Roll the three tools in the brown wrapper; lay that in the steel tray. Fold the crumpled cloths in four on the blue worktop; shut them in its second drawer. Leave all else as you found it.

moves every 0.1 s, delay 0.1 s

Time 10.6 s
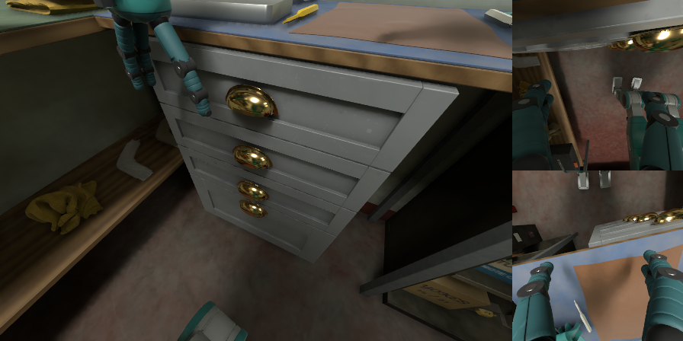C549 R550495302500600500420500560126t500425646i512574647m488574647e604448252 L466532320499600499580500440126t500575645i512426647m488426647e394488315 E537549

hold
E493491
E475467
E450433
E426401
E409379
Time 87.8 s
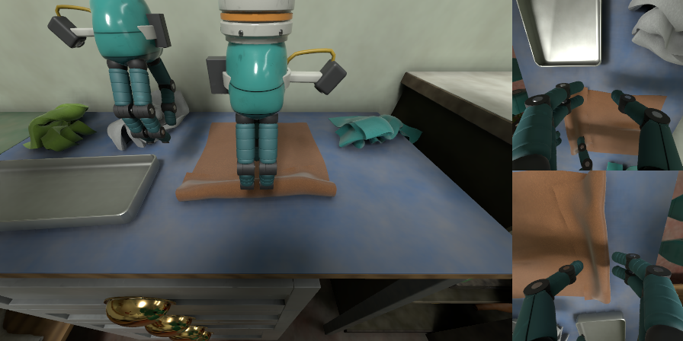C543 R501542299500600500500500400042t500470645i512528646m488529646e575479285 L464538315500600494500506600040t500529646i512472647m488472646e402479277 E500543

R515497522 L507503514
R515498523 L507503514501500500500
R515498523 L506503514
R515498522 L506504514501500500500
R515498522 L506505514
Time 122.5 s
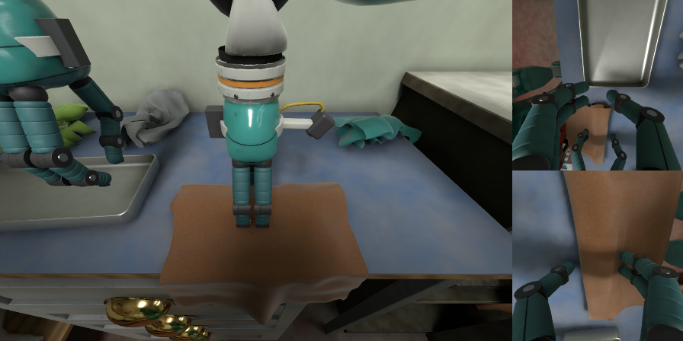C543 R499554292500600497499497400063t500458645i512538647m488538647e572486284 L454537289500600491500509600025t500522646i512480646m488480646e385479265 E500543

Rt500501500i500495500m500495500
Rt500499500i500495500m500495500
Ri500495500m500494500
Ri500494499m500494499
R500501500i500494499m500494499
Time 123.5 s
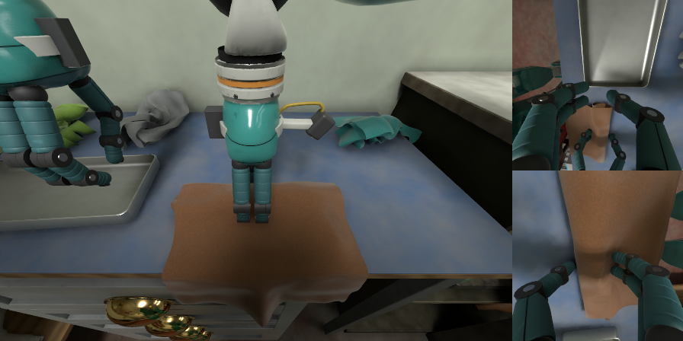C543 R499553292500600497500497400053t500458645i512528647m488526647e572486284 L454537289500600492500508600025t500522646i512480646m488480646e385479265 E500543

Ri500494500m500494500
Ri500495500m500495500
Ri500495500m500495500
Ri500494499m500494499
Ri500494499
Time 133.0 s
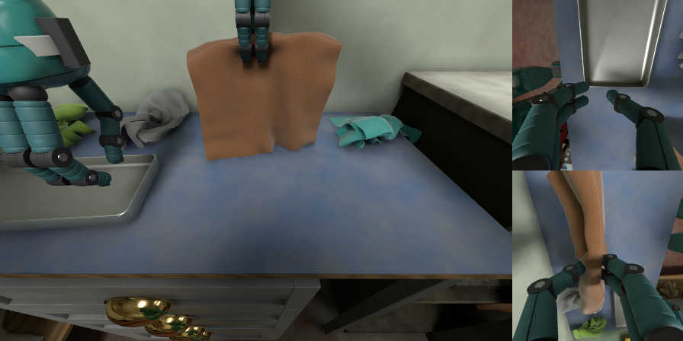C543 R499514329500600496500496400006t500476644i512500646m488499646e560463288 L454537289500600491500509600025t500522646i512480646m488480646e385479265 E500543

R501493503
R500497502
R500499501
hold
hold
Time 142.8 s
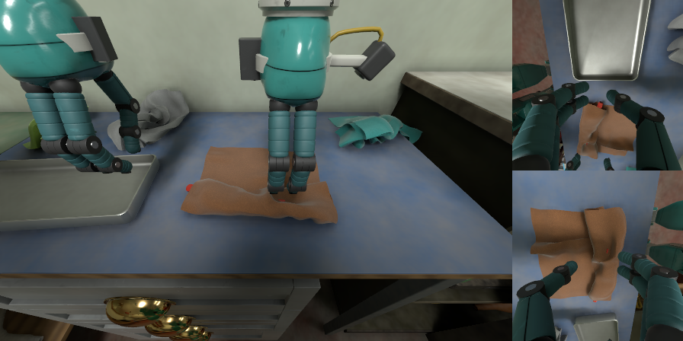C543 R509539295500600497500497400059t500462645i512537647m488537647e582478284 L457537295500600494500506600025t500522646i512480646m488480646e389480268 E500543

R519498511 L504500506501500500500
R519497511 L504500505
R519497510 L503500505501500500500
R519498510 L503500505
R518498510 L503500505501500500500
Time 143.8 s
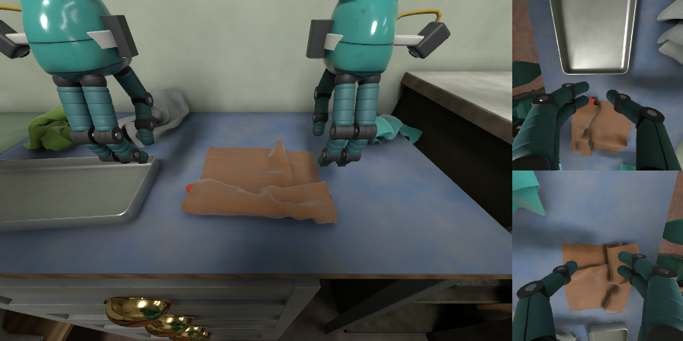C543 R525537304500600497500497400059t500462645i512537647m488537647e595475279 L460537299500600496500504600025t500522646i512480646m488480646e392480271 E500543

hold
R500501501t500505500i500495500m500495500 L502500502t500508500i500491500m500492500
R499502503 L504501504t500510500i500490500m500491500
R499504505t500505500i500495500m500495500 L507502507t500508500m500492500
R500504507t500501500i500499500m500499500 L510503509
R500504508t500505499i500496499m500496499 L511503509
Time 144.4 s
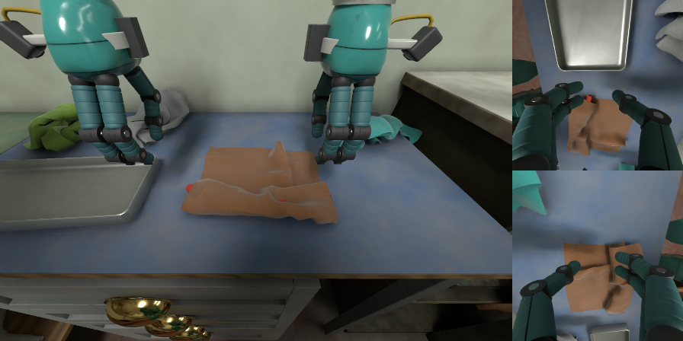C543 R525538305500600497500497400049t500467645i512532647m488532647e594475279 L463538302500600496500504600043t500531646i512471646m488471647e394481272 E500543

R499505508t500502500i500498500m500498500 L511503509
R499505507t500506499i500495499m500495499 L510503510
R499505507t500499500i500500501m500499500 L510503510
R499504508t500499500 L510502510
R500504508t500498501i500501500 L511503510
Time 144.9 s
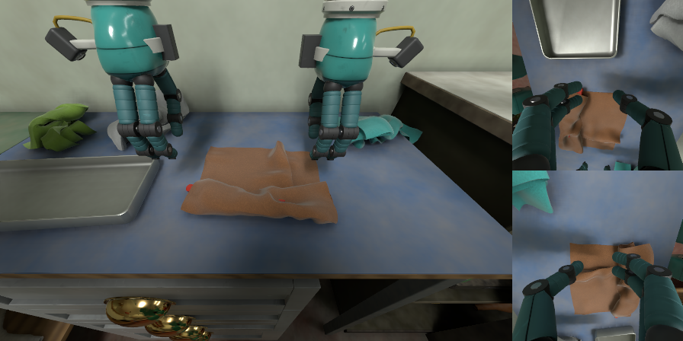C543 R525541310500600497500497400042t500470645i512530647m488529646e592477280 L468540307500600496500504600044t500531646i512470646m488470647e401482276 E500543

R500505507 L511503510
R499506506m500501500 L510503509
R499506505 L510503509
R499506504 L510503510
R500507503 L510504509
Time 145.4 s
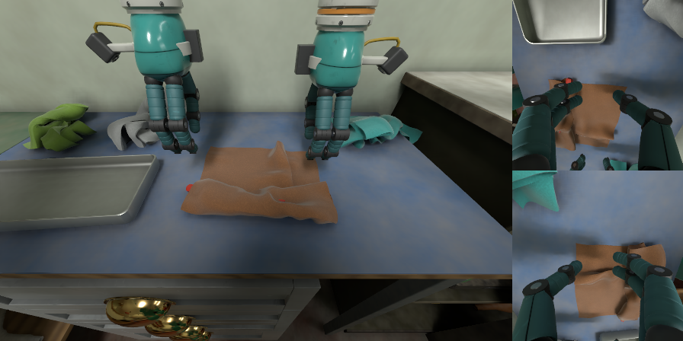C543 R524544313500600497500497400044t500469646i512530646m488530646e590479281 L475541312500600496500504600044t500531646i512470646m488470647e409483279 E500543

R500507503 L509505508
R500508502e498500501 L508507507
R500509501 L506509506
R500508501 L504512505
R500509501 L503513503
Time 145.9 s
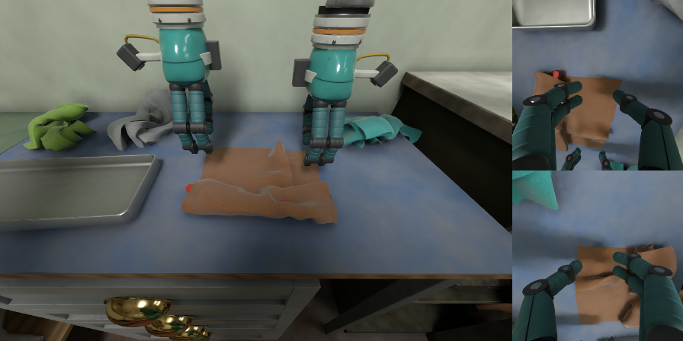C543 R524548314500600497500497400044t500469646i512530646m488530646e589480281 L478546316500600496500504600044t500531646i512470646m488470647e414485281 E500543

R500509501 L502514502
R500509500 L502515502
R500509500 L501514502
R500508500 L501513501
R500506500 L500511500
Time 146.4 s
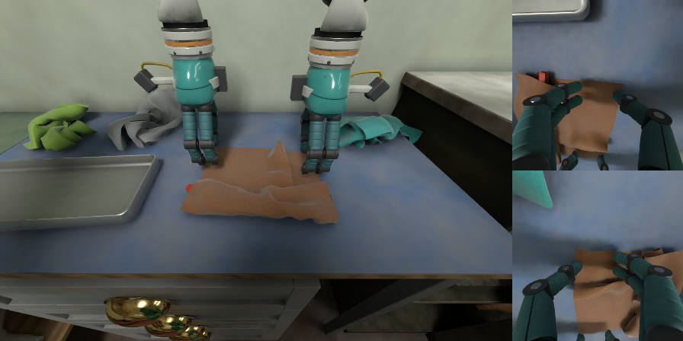C543 R524553314500600497500497400044t500469646i512530646m488530646e588482280 L479553317500600496500504600044t500531646i512470646m488470647e415489281 E500543

R500504500 L500508500
R500505499 L500504500
hold
R500504499
hold
Rt500503500i500496500m500496500 Lt500497500i500504500m500504500
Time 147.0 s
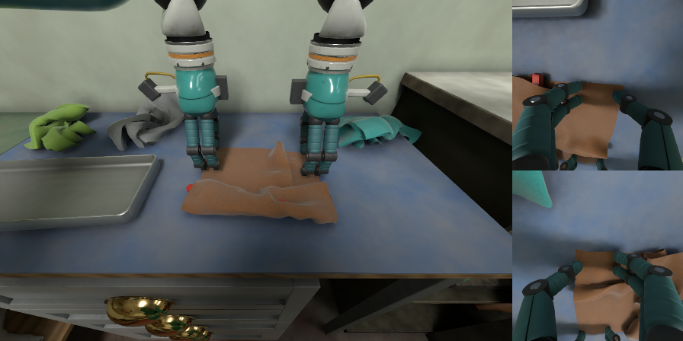C543 R524554315500600498499498400044t500469645i512530646m488530646e588483280 L479555317500600497500503600043t500530645i512470646m488470647e416490280 E500543

Rt500504500m500495500 L500503499t500496500i500505500m500505500
Ri500496500 Lm500505500
Rt500504500i500496500m500495500 Lt500496500i500505500m500505500
Ri500496500 Lt500501500i500505500m500505500
Ri500496500m500495500 Li500505500m500505500
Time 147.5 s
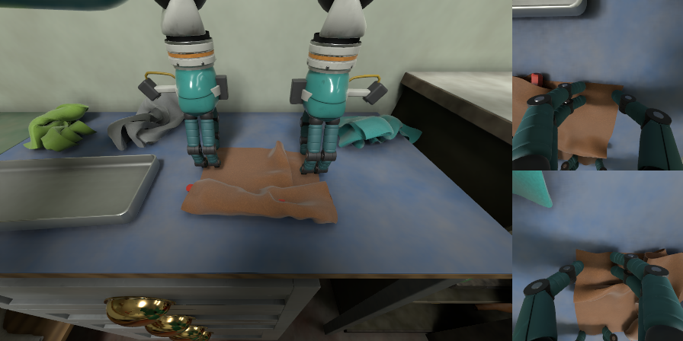C543 R524554315500600498499498400038t500471645i512524646m488526647e588483280 L479555318500600498500502600036t500529645i512476646m488477646e415490280 E500543

Rt500504500i500496500m500495500 Li500505500m500505500
Ri500496500 L500503499i500505500m500505500
Ri500496500m500494499 Lt500501500i500505500m500505500
Rt500501500i500496500 Li500505500m500505500
Rt500499500i500496500m500494499 Li500506500m500505500
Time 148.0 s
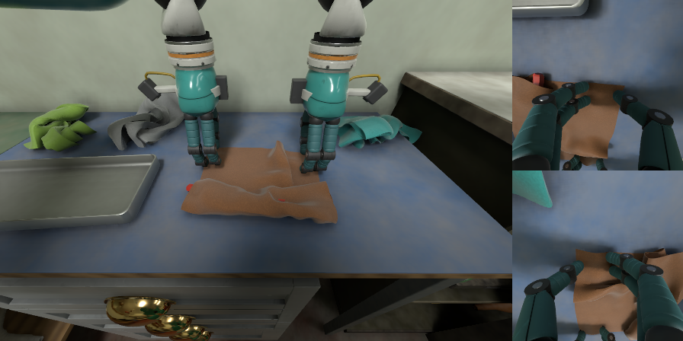C543 R524553315500600498499498400032t500471645i512519646m488522646e588483281 L479555317500600497500503600032t500531645i512480647m488484647e416490281 E500543

Rt500499500i500496500m500495500 Lt500501501i500501500m500505500
Ri500496500 Lm500505500
Ri500495500m500496500 Lm500505500
Rm500496500 Lm500505500
Ri500495500m500496500 Lm500505500
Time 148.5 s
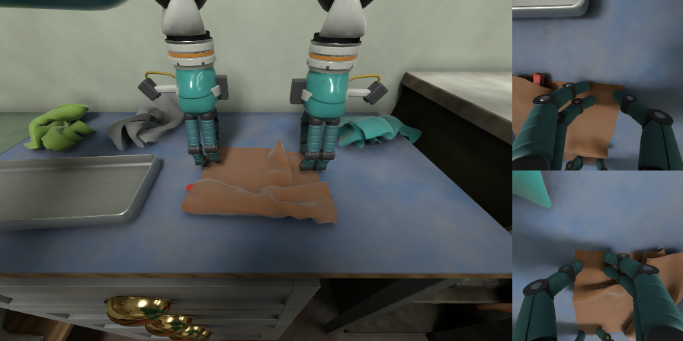C543 R524553315500600497499497400029t500470645i512516647m488516646e588483281 L479555317500600497500503600029t500531645i512480647m488491647e416490281 E500543

Rt500500501i500500499m500496500 Lm500505500
Rm500496500 Lm500505500
Rm500496500 Lm500506499
Rt500499500i500501500m500496500 Lt500496499i500505498m500504498
Rm500495500 Lt500487497i500511496m500509495
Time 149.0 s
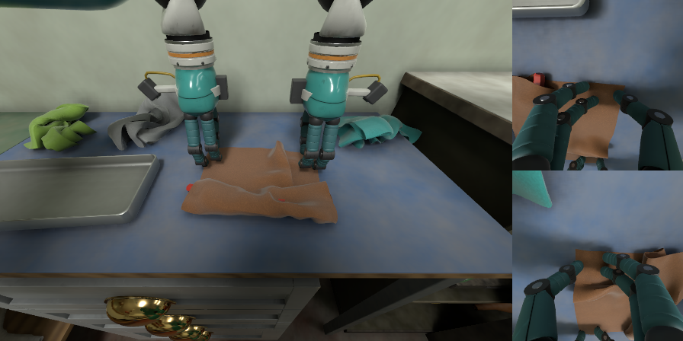C543 R524553315500600498499498400025t500470646i512515646m488510646e588483281 L479555317500600497500503600025t500531645i512481647m488498646e416490281 E500543

Ri500501501m500495500 Lt500480494i500516494m500513493
Rm500495500 Lt500479494i500514495m500512494
Rm500499500 Lt500485495i500511497m500510496
Rt500509498i500494498m500494497 Lt500490497i500508498m500508497
Rt500518495i500488495m500488494 Lt500491497
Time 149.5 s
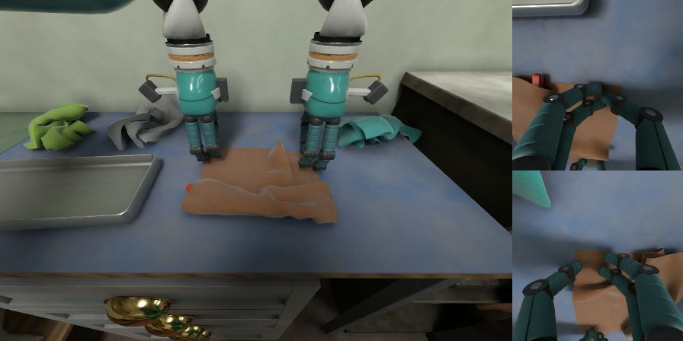C543 R524553315500600497500497400024t500470645i512515647m488506646e588483281 L479555317500600496500504600000t500512641i512500641m488507642e416490280 E500543

Rt500523493i500484493m500485492 Lt500491497i500504500
Rt500518494i500487495m500488494 Lt500491497i500504500
R500501499t500510496i500491497m500491497 Lt500490496m500509495
R500501499t500507498i500494499m500492498 L500501499i500504499
Rt500508498i500495500m500491498 Lt500489495i500504498
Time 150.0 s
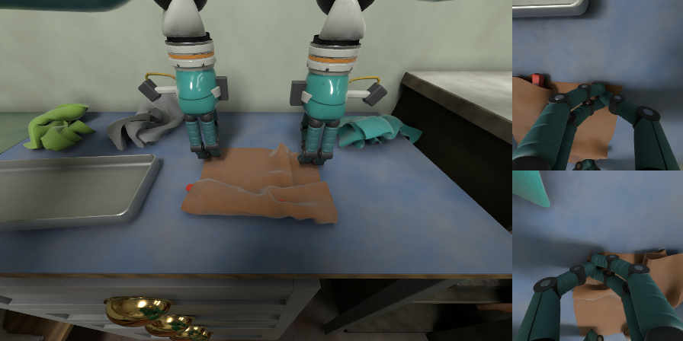C543 R524554314500600497500497400000t500489640i512498640m488495642e588483280 L479555317500600497500503600000t500511641i512502642m488506643e416490280 E500543

R500501499m500491496 Li500504498m500509495
Rt500510497i500495499m500490496 L500501499i500504498
Rt500510496i500494498
R500501499 L500501499
Rt500510496i500494498m500491495
L500501499
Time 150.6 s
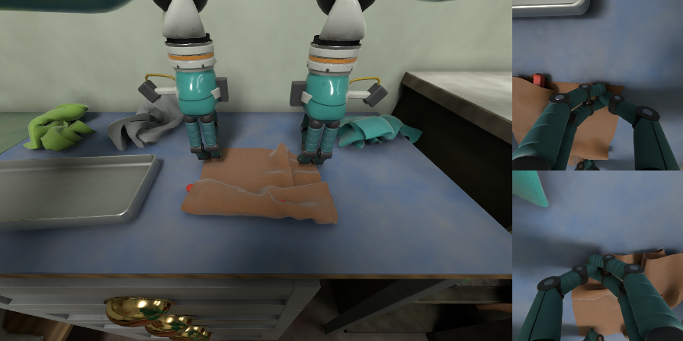C543 R524554314500600497500497400000t500491641i512496642m488493643e588483280 L479555317500600496500504600000t500511641i512503641m488506643e415490280 E500543

Rt500497504i500504505m500507503
R500501499
Rt500499503
Rt500501502
R500500500t500502502 L500500500
Rt500503501
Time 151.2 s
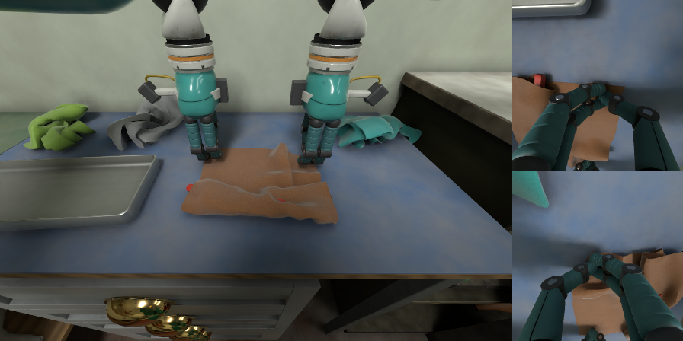C543 R524554314500600497500497400000t500492645i512497645m488498645e589483280 L479556316500600496500504600000t500511641i512503641m488506643e415490280 E500543

Rt500504500i500502501
Rt500505500
Rt500503499i500499500
R500501499t500510495i500493497m500493497 L500499500
R500497497t500517490i500487493m500487493 L500495499
R501493497t500521487i500484491m500484491 L500490498
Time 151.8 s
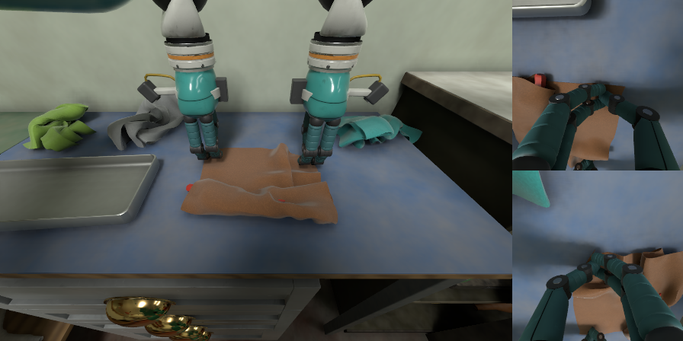C543 R524553313500600497500497400000t500496645i512499646m488499646e589482280 L479554316500600496500504600000t500511641i512503641m488506643e415490280 E500543

R501490498499500500500t500519488 L500489498499500500500
R500490497 L501490498
R500491496499500500500i500486492m500486492 L500491498t500503504i500495505m500494503
R500492497499500500500 L500492497i500493505m500490503
Rt500497501i500506501m500506501 L500495498t500501503m500491503
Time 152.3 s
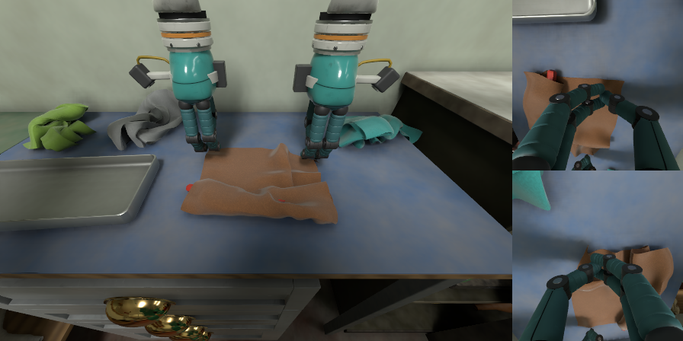C543 R524548312500600496500496400000t500497644i512498646m488498645e590480280 L479549315500600496500504600000t500512644i512500644m488504645e415488281 E500543

R500499500 Lt500497501
Lt500496501
Rt500505498i500498499m500498499 Lt500495500
Rt500502500i500500499m500500499 Lt500494500
R500500500t500499500i500501500m500501500 L500500500t500493497i500505498m500505498
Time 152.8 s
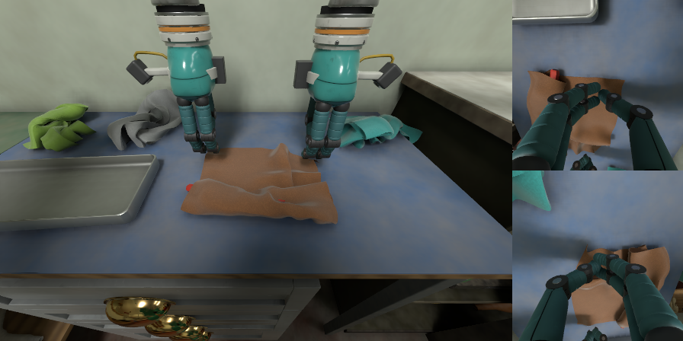C543 R524547312500600495500495400000t500497644i512502646m488502646e590480280 L479548315500600495500505600000t500508646i512496646m488496647e414487281 E500543

Rt500499500m500502500 Lt500486493i500511495m500511495
Lt500486492i500512495m500512494
Rt500498500i500502501m500502501 Lt500489494i500508496m500508496
Rt500486502i500515503m500514503 Lt500505499i500492500m500492500
Rt500468503i500532503m500529503 Lt500526502i500476502m500472502
